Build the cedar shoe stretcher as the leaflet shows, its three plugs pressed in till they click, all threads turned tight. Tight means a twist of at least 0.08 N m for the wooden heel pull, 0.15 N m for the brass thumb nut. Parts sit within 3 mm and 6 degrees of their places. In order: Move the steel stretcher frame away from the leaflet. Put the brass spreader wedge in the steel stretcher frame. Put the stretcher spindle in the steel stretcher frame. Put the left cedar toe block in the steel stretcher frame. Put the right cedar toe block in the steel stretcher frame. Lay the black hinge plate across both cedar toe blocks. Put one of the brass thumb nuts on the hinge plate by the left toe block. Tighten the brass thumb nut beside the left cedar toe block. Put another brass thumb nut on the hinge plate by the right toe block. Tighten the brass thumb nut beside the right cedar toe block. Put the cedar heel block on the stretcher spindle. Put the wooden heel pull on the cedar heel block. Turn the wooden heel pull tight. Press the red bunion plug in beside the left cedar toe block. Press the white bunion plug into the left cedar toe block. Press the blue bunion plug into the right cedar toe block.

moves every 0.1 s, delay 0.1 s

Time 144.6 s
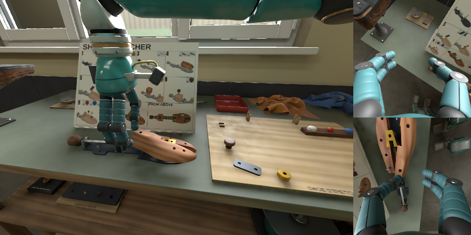C527 R474539316501600500490500401043t500470646i512529646m488529647e547481302 L401497319478579557593500536069t500544645i512457647m488457647e363463232 E493528

hold
hold
hold
R501489501
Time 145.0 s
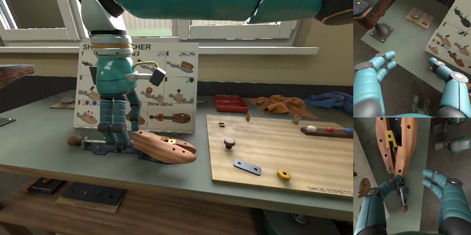C527 R474539316501600500490500401042t500470646i512529646m488529647e547481302 L401497319478579557593500536069t500544645i512457647m488457647e363463232 E493528

R504480503
R517487510497502499500
R529500516494503498500
R522504512
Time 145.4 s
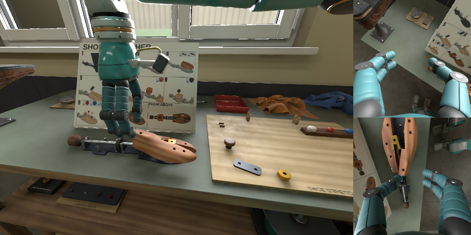C527 R479534319502600497488498401042t500470646i512529646m488529647e552478303 L401497319478579558593500536069t500544645i512457647m488457647e363463232 E493528

R508502504
hold
hold
hold
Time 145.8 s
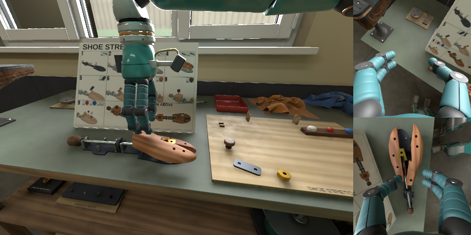C527 R483534320502600495487496401042t500470646i512529646m488529647e553478304 L401497319478579558593500536069t500544645i512457647m488457647e363463232 E493528

hold
hold
R500500500
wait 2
R500502500500502501500
R500503499502505502500
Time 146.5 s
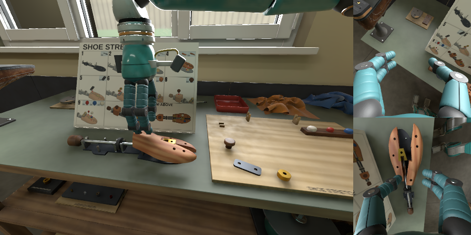C527 R483535321502600495487496401042t500470646i512529646m488529647e553478304 L401497319478579557593500536069t500544645i512457647m488457647e363463232 E493528

R500505498503508502500
R500507498504509503500
R500509497505510503500
R501509498505510503500
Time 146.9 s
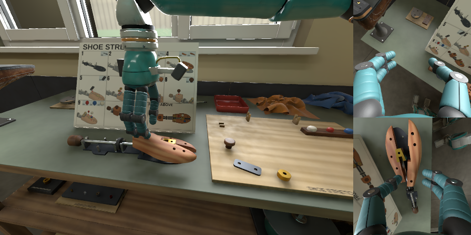C527 R483538320497600501473501404042t500470646i512529646m488529647e557481303 L401497319478579557593500536069t500544645i512457647m488457647e363463232 E493528

R501509499503507502500
R500509499501503501500
R499509499
R499510499
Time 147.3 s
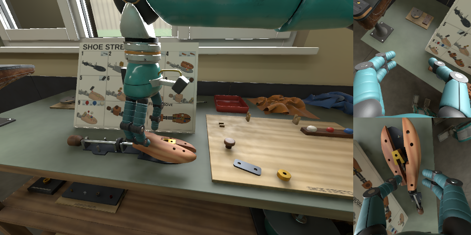C527 R483542319496600504467503406042t500470646i512529646m488529647e559483303 L401497319478579557593500536069t500544645i512457647m488457647e363463232 E493528

R500510500
R500508500
R500506500
R500504500
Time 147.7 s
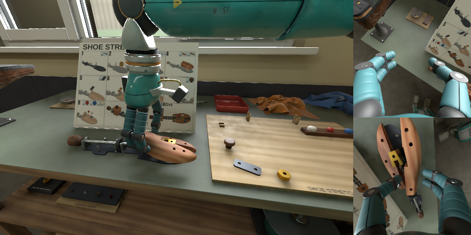C527 R483545319496600504467503406042t500470646i512529646m488529647e558485302 L401497319478579557593500536069t500544645i512457647m488457647e363463232 E493528

hold
R500501500
Rt500505500i500497501m500495500
Rt500506500i500496501
Rt500506500i500495500m500495500
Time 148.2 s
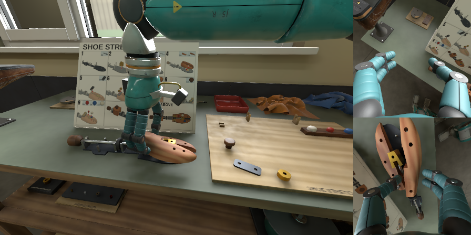C527 R483546319496600504467503406039t500472646i512528647m488527647e558486302 L401497319478579557593500536069t500544645i512457647m488457647e363463232 E493528

Rt500506500i500494500m500495500
Rt500506500i500494500m500495500
Rt500506500i500495500m500495500
Rt500501500i500499500m500495500
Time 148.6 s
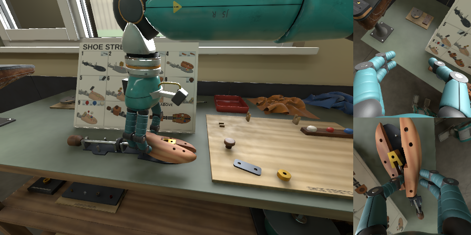C527 R483546319496600504467503406027t500478646i512523647m488521647e558486302 L401497319478579557593500536069t500544645i512457647m488457647e363463232 E493528

Rt500500499m500495500
Rt500503499i500497499m500499500
Rt500510497i500493498m500496498
Rt500516495i500489497m500492497
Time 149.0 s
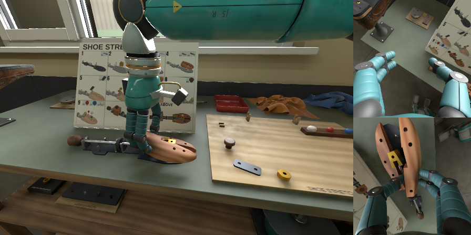C527 R483546319496600504467503406025t500478646i512523647m488519647e558486302 L401497319478579557593500536069t500544645i512457647m488457647e363463232 E493528

Rt500518493i500486496m500488496
hold
hold
hold
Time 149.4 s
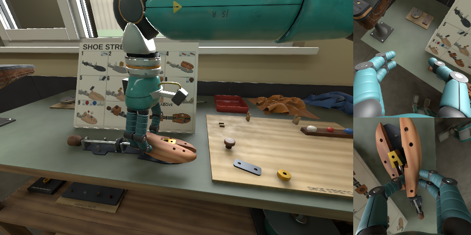C527 R483546319496600504467503406023t500481646i512522647m488518647e558486302 L401497319478579557593500536069t500544645i512457647m488457647e363463232 E493528

Rm500489496
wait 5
R500499500499499500500
R500499501499498499500
R500499501498497498500
R499498501497495497500
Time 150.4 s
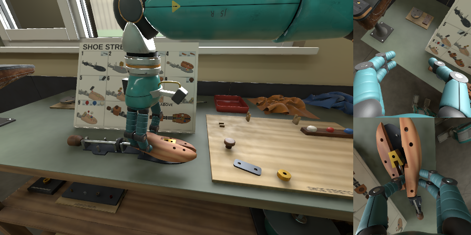C527 R483546320497600502469501405022t500481646i512522647m488519647e557485302 L401497319478579557593500536069t500544645i512457647m488457647e363463232 E493528

R499499502497494497500
R500500502498494498500
R500500501500494499500
R500499501500494499500
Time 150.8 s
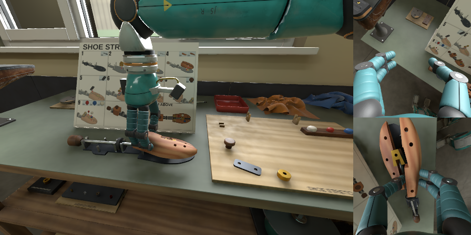C527 R483545320500600499478499402022t500481645i512522647m488519647e555484302 L401497319478579557593500536069t500544645i512457647m488457647e363463232 E493528

R500500501500493500500
R501500501500493500500
R501502501500495500500
R500503501500497500500
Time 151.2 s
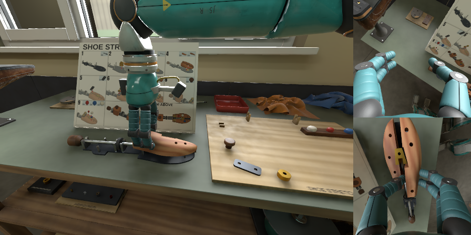C527 R483546321501600499487499401022t500481645i512522647m488519647e555484302 L401497319478579557593500536069t500544645i512457647m488457647e363463232 E493528

R500503500
R500502500
hold
hold
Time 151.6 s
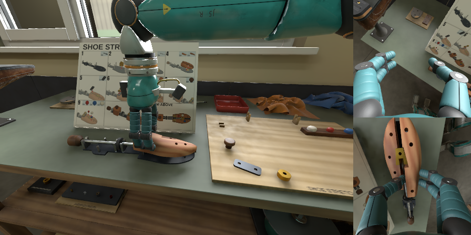C527 R483547321501600499488499401022t500481645i512522647m488519647e555484302 L401497319478579557593500536069t500544645i512457647m488457647e363463232 E493528

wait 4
R500500501t500515494i500486495m500488495
R500500502t500511496i500489497m500491497
R500499502t500504499i500496499m500497499
R500499503t500499500i500501500m500501500
Rt500498500i500502500m500502500
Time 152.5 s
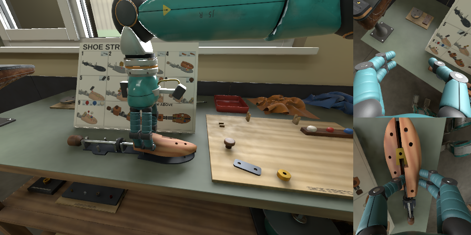C527 R483547321501600499488499401024t500480646i512523647m488520647e554484302 L401497319478579557593500536069t500544645i512457647m488457647e363463232 E493528

R500500502t500496500i500503500m500503500
Rt500495500i500504500m500504500
hold
R500500498500499500500t500493500i500504500m500506500
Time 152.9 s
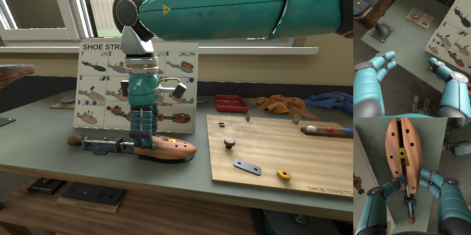C527 R483546322501600499488499401032t500476646i512527647m488524647e554484302 L401497319478579557593500536069t500544645i512457647m488457647e363463232 E493528

R500500497
R500497498i500501500
R500492499i500500499
R500486499
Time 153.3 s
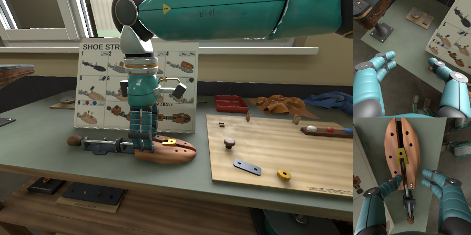C527 R483545321501600499489499401042t500470646i512529647m488529647e555483303 L401497319478579557593500536069t500544645i512457647m488457647e363463232 E493528

R500483499
R500482500
R500483500
R500486500
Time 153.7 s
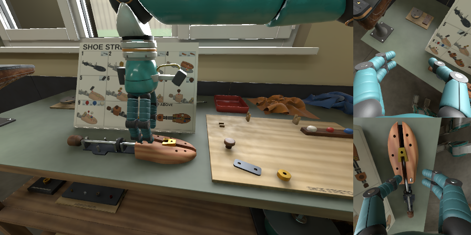C527 R483538321501600499489499401042t500470646i512529646m488529647e555480303 L401497319478579558593500536069t500544645i512457647m488457647e363463232 E493528

R500490500
R500495500
R500498500
hold
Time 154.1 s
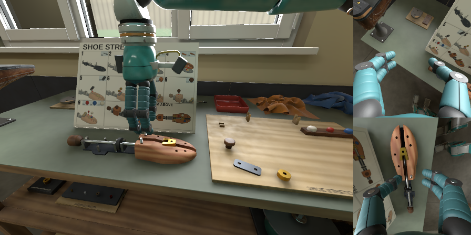C527 R483535321501600499489499401042t500470646i512529646m488529647e555478304 L401497319478579557593500536069t500544645i512457647m488457647e363463232 E493528

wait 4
Rt500498501i500502501m500502501
Rt500487503i500513503m500513503
Rt500473504i500524503m500528503
Rt500461500i500537500m500534500
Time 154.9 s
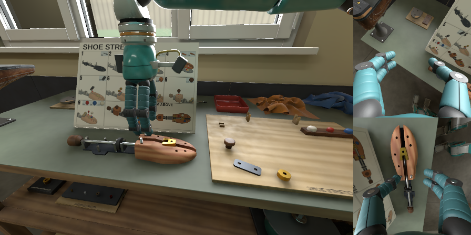C527 R483534321501600499489499401066t500458649i512540649m488541650e555478304 L401497319478579557593500536069t500544645i512457647m488457647e363463232 E493528

Ri500533497m500532496
Rt500482496m500521496
Rt500492497
Ri500504499
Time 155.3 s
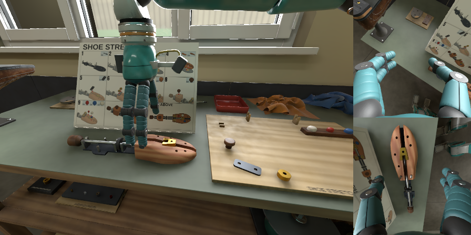C527 R483535321501600499489499401126t500427647i512572647m488573647e555478304 L401497319478579557593500536069t500544645i512457647m488457647e363463232 E493528

hold
R502496500t500507499i500491500m500491500
R505490500t500512500i500488500m500488500
R511486501502502502500t500511500i500489500m500489500
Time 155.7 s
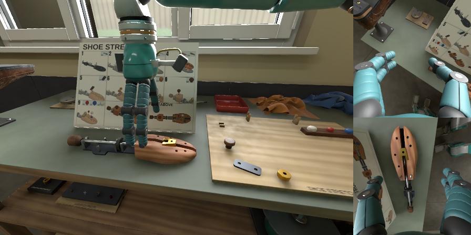C527 R484532321501600499489499401116t500433646i512566647m488566647e556477304 L401497319478579557593500536069t500544645i512457647m488457647e363463232 E493528

R518486501506504504500t500509500i500489500m500489500
R522488500508505506500t500507500i500489500m500489500
R522491500509505507500t500506500i500489500m500489500
R522495499511505507500t500506500i500489500m500489500
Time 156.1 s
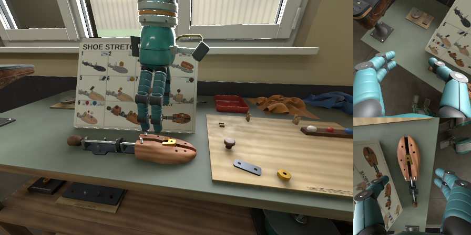C527 R492527321492599511482509402093t500443646i512553647m488553647e570475303 L401497319478579558593500536069t500544645i512457647m488457647e363463232 E493528

R521497499511505507500t500506500i500489497m500489497
R522497498510505507500t500507500i500489493m500489493
R524498498510505506500t500508499i500488487m500488487
R526500497509505505500t500509497i500488487m500488487
